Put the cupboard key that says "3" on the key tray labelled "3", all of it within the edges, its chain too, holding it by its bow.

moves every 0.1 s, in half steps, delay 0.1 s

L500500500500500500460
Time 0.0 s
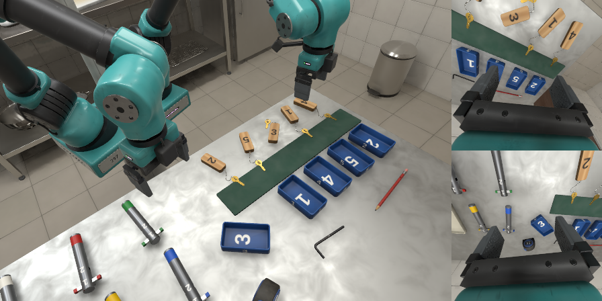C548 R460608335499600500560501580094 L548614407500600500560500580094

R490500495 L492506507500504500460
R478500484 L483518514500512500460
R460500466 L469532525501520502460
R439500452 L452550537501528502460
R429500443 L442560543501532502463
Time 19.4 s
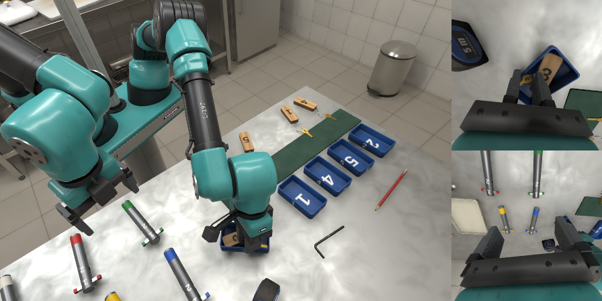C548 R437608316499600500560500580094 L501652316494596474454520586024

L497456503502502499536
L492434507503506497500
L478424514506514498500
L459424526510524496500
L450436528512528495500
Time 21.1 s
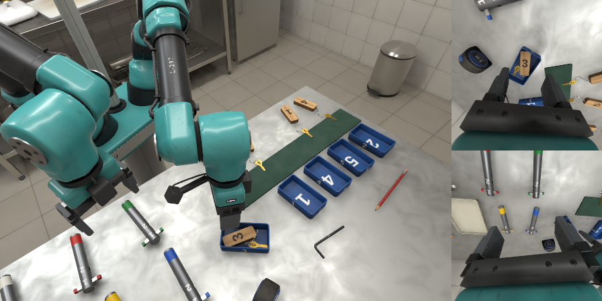C548 R437608316499600500560500580094 L490629323493599486476512596060

done
